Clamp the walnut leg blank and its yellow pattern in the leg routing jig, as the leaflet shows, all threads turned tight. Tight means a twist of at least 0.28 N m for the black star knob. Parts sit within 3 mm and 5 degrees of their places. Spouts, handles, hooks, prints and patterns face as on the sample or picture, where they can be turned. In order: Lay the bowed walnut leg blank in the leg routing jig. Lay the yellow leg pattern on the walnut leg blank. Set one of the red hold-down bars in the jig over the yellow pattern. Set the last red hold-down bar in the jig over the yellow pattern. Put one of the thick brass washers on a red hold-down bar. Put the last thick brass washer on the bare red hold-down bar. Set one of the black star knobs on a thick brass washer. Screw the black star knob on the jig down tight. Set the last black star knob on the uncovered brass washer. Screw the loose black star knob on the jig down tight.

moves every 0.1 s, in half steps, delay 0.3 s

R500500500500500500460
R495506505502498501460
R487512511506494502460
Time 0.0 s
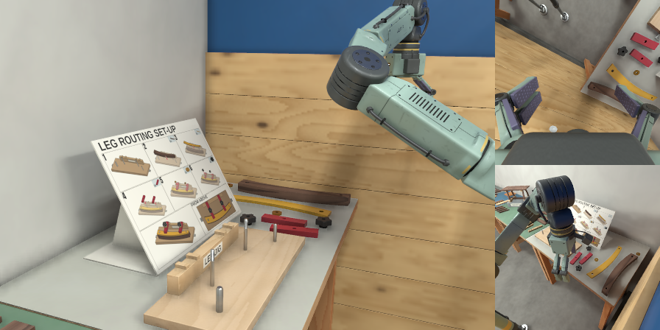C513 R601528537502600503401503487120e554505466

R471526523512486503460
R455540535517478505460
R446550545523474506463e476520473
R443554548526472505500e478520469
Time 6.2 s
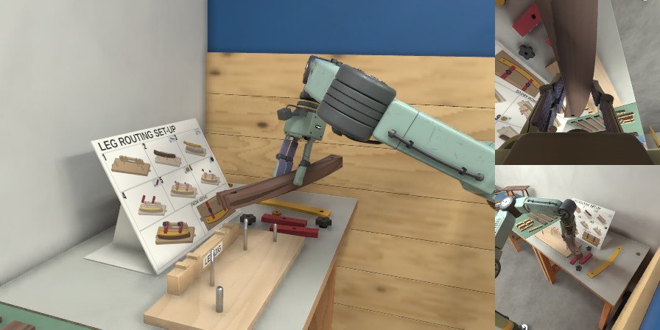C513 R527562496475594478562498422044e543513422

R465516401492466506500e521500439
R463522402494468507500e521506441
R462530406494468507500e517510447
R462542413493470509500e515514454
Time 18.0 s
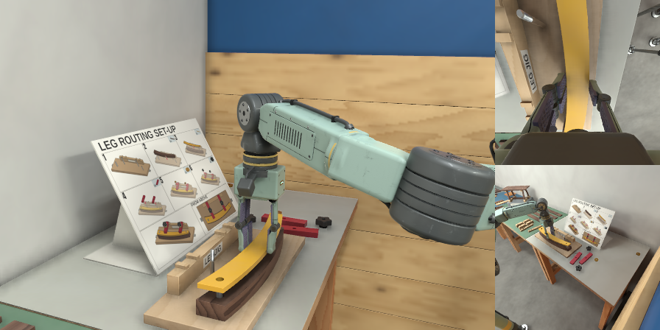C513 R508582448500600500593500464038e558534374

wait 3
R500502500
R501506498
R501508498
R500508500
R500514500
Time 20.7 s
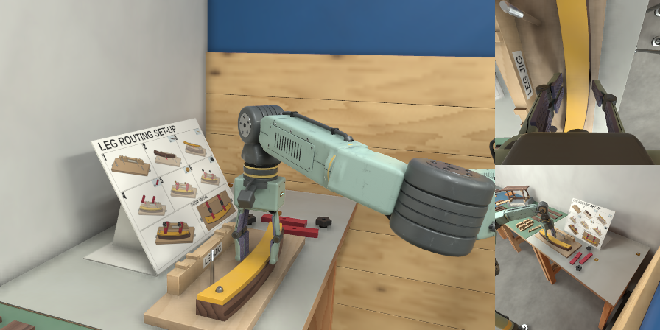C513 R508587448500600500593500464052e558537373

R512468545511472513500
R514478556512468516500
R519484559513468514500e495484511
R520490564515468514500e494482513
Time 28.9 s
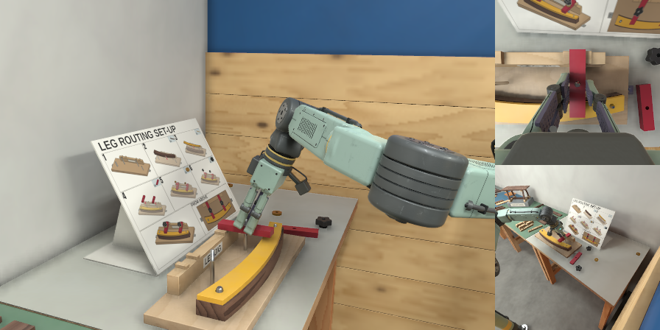C513 R504582475463592514535500594028e553532380

hold
hold
R500500500501500498513
hold
hold
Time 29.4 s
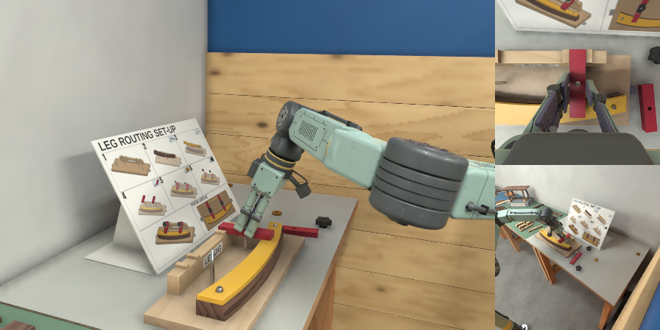C513 R504583475463592514535500594028e553532380

hold
hold
hold
R500490500
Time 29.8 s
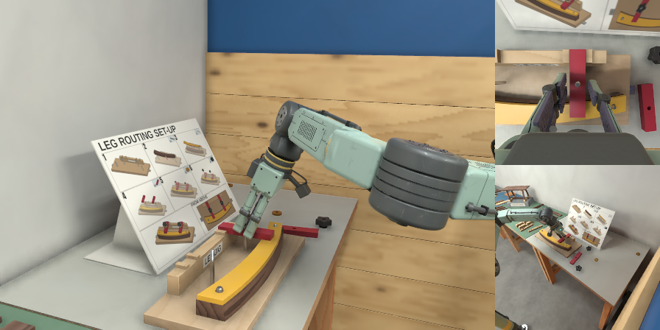C513 R504583475464592514535499594041e553533380

R500478500
R499460502
R503448505500498500506e502472507
R517450519502498499500e501468511
R532464534505498497500
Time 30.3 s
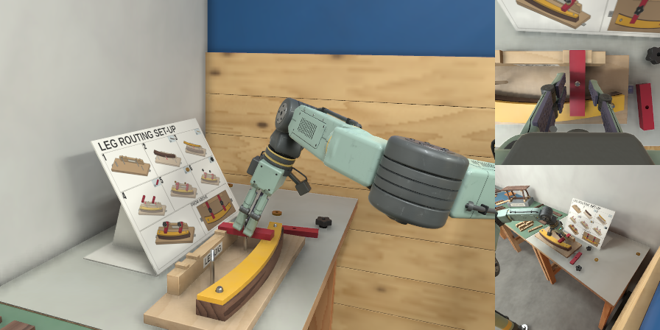C513 R504581475464592514535499594041e553532380

R550488553509496496500
R562510567509496496500
R569526573507494496500
R571536574505494497500e470496554
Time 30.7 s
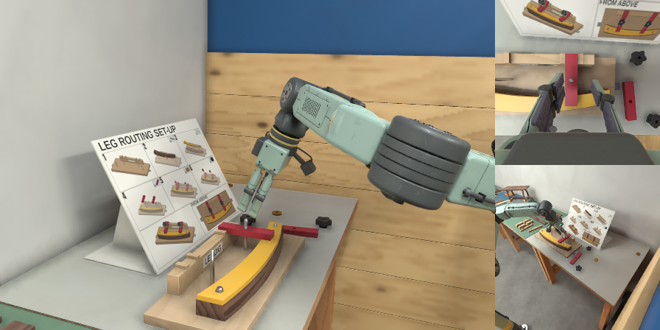C513 R507571478465592515534497594047e553526383

R567540571501494498500e470486569
R566542568494492500500
R563546563491492502500
R555546555491492502500
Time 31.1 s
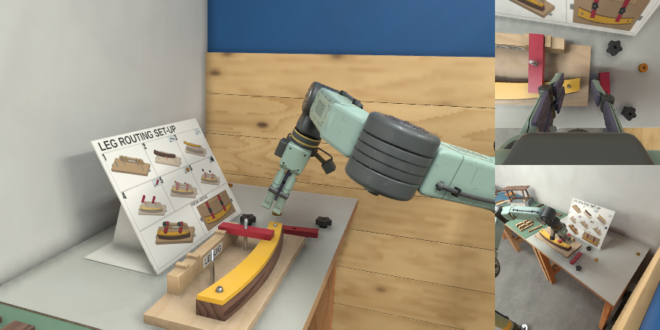C513 R521576493466592519530492595047e548526392

R541538540491494502500
R524528525494496500500
R509514511498498499500
hold
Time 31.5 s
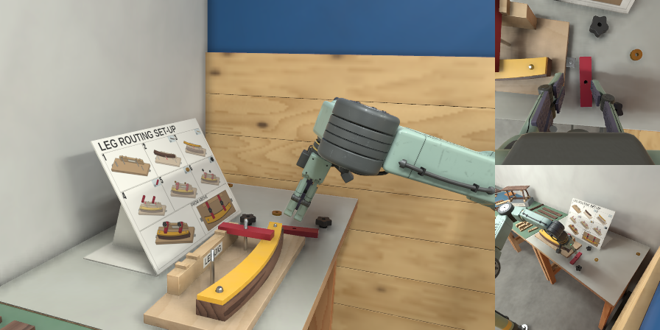C513 R535585507464593512524497597047e541524411

hold
hold
hold
hold
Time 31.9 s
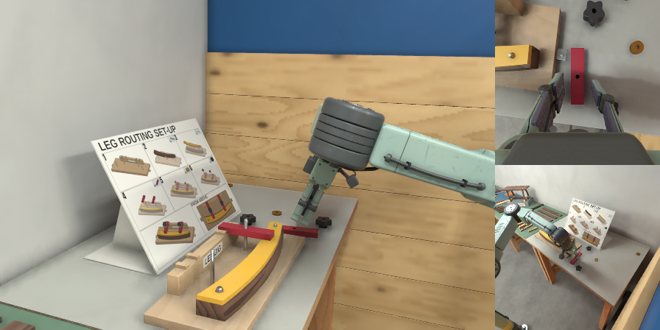C513 R538589510464593508522500598047e539524418

hold
R498508501
R496516501e501498504
R491526502e498506506
R487530503
R489528503
R491520502499500502471
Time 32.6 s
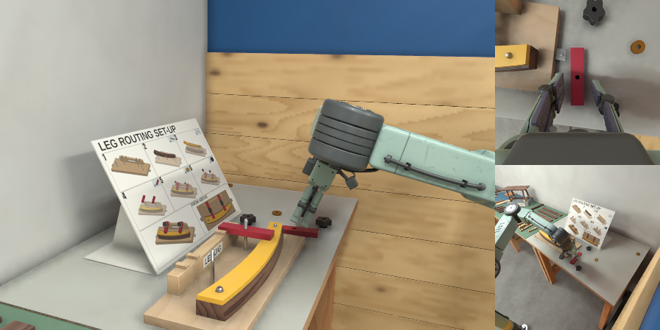C513 R537591511464593508522500598047e539524418

R496512501
R498506501500500500500
R498502501
hold
